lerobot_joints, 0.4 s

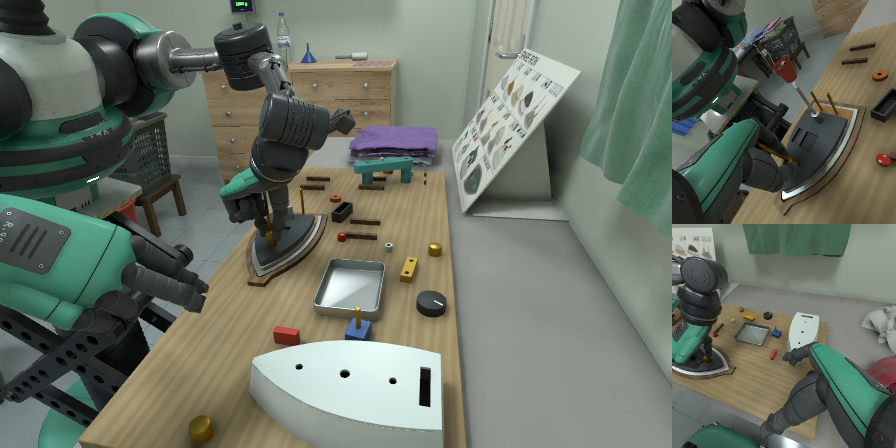R joints 145 105 -121 125 -76 67 -144, 418 -289 153, -17 57 -80, 98 2 -20, 96, tips 15 -9 124, 24 102 126, 7 103 125, -10 40 66, -21 39 60. L joints 107 -7 -102 58 122 -115 -144, 442 -48 69, -2 5 -100, 86 -52 -4, 1, tips 22 -36 124, 16 -58 125, 6 -45 63, -10 -43 56, -22 -41 51. Torso joints 174. Base. Camera 669 -533 364, -21 85 -48, 98 21 -4
{"right_j1.pos": 145.1, "right_j2.pos": 105.0, "right_j3.pos": -120.6, "right_j4.pos": 125.4, "right_j5.pos": -76.2, "right_j6.pos": 67.3, "right_j7.pos": -144.0, "right_grip.pos": 100, "right_thumb_x.pos": 15.0, "right_thumb_y.pos": -9.1, "right_thumb_z.pos": 124.0, "right_index_x.pos": 23.5, "right_index_y.pos": 101.6, "right_index_z.pos": 125.7, "right_middle_x.pos": 6.5, "right_middle_y.pos": 102.9, "right_middle_z.pos": 125.5, "right_ring_x.pos": -9.6, "right_ring_y.pos": 39.9, "right_ring_z.pos": 66.0, "right_little_x.pos": -21.0, "right_little_y.pos": 38.8, "right_little_z.pos": 59.7, "left_j1.pos": 106.9, "left_j2.pos": -7.1, "left_j3.pos": -102.3, "left_j4.pos": 57.8, "left_j5.pos": 121.7, "left_j6.pos": -115.4, "left_j7.pos": -143.7, "left_grip.pos": 1, "left_thumb_x.pos": 22.0, "left_thumb_y.pos": -35.9, "left_thumb_z.pos": 123.5, "left_index_x.pos": 15.8, "left_index_y.pos": -57.7, "left_index_z.pos": 125.2, "left_middle_x.pos": 6.2, "left_middle_y.pos": -45.5, "left_middle_z.pos": 62.9, "left_ring_x.pos": -10.0, "left_ring_y.pos": -43.2, "left_ring_z.pos": 55.7, "left_little_x.pos": -21.7, "left_little_y.pos": -41.5, "left_little_z.pos": 51.3, "t1.pos": 174.4, "forward.pos": 0.0, "left.pos": 0.0, "turn_left.pos": 0.0}

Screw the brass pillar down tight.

{"right_j1.pos": 145.1, "right_j2.pos": 105.0, "right_j3.pos": -120.7, "right_j4.pos": 125.4, "right_j5.pos": -76.2, "right_j6.pos": 67.3, "right_j7.pos": -144.1, "right_grip.pos": 100, "right_thumb_x.pos": 15.0, "right_thumb_y.pos": -9.2, "right_thumb_z.pos": 124.2, "right_index_x.pos": 23.6, "right_index_y.pos": 103.5, "right_index_z.pos": 125.7, "right_middle_x.pos": 6.5, "right_middle_y.pos": 103.1, "right_middle_z.pos": 125.5, "right_ring_x.pos": -9.7, "right_ring_y.pos": 39.9, "right_ring_z.pos": 65.5, "right_little_x.pos": -20.8, "right_little_y.pos": 38.8, "right_little_z.pos": 59.7, "left_j1.pos": 107.2, "left_j2.pos": -7.0, "left_j3.pos": -102.3, "left_j4.pos": 57.9, "left_j5.pos": 121.4, "left_j6.pos": -115.6, "left_j7.pos": -143.8, "left_grip.pos": 3, "left_thumb_x.pos": 22.2, "left_thumb_y.pos": -33.6, "left_thumb_z.pos": 123.7, "left_index_x.pos": 15.8, "left_index_y.pos": -58.7, "left_index_z.pos": 125.2, "left_middle_x.pos": 6.2, "left_middle_y.pos": -45.4, "left_middle_z.pos": 62.7, "left_ring_x.pos": -10.1, "left_ring_y.pos": -43.5, "left_ring_z.pos": 55.5, "left_little_x.pos": -21.3, "left_little_y.pos": -41.4, "left_little_z.pos": 51.3, "t1.pos": 174.4, "forward.pos": 0.0, "left.pos": 0.1, "turn_left.pos": 0.0}
